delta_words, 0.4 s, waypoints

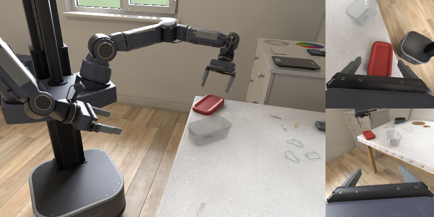R -158 423 685, 78 47 41, 47 0 -88, 110. L 250 426 1016, -33 80 -49, -83 0 55, 108. Camera 1273, 1 47 88, 100 -3 0

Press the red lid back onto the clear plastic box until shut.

R right 0 tipaway 0 L right 2 down 1 away 9 cw 4
